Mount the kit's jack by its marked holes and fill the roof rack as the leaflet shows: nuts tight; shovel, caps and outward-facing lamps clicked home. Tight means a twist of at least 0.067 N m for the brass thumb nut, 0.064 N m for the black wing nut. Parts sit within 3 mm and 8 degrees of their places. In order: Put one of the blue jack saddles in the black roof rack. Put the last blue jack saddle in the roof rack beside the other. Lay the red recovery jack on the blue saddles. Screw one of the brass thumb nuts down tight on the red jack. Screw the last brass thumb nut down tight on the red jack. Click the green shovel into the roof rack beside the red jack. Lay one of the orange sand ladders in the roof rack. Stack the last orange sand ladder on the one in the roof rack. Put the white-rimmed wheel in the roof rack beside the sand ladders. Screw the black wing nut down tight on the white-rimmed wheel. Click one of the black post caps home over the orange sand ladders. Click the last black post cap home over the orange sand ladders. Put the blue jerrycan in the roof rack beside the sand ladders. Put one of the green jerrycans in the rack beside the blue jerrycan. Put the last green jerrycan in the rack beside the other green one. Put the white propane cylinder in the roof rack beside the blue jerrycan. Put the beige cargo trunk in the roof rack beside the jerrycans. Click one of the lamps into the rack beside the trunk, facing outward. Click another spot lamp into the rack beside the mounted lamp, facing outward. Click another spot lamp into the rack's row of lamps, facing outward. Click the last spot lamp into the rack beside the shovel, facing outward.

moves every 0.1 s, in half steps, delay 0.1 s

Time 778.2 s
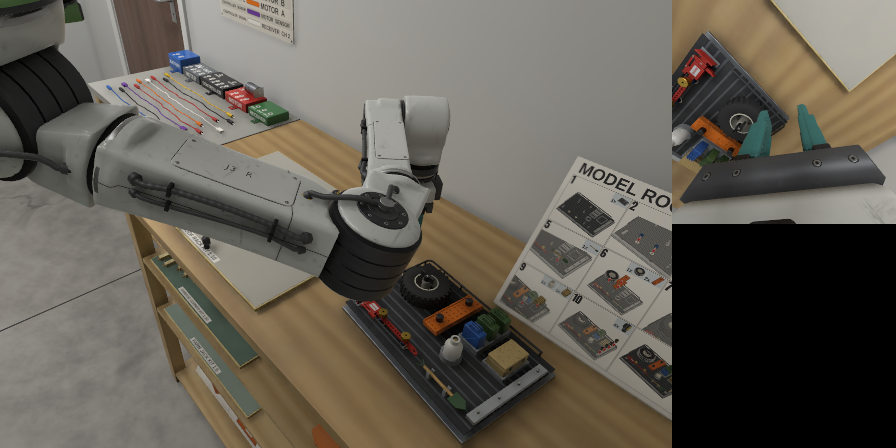C536 R533637432500600499495501600038e508577350

R433502619502530501500e495514602
R433504619500528500500e491508607
R433504619501528498500e484508609
R431502618501530498500e477506611
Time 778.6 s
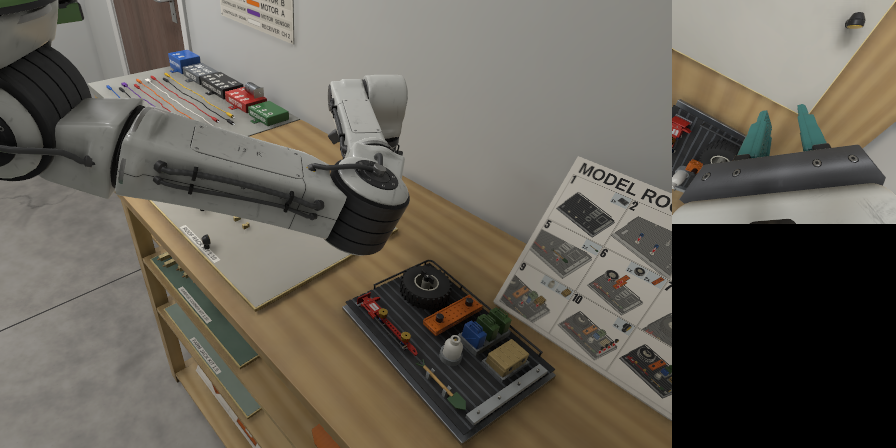C536 R519638457499600500516500599038e507579372

R431504618500530500500e468504613
R436510612500526500500e463498609
R455518578501518498500
R478520540501510498500
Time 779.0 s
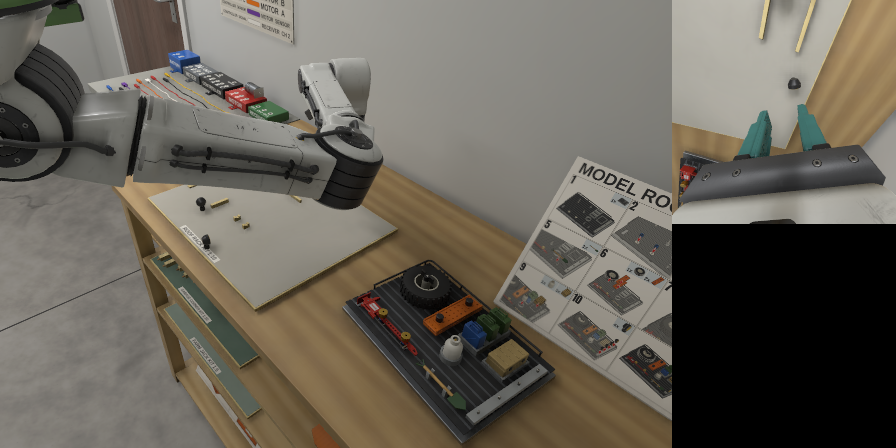C536 R504639481499600499536501593038e500580395

R494514513
hold
hold
R501500498
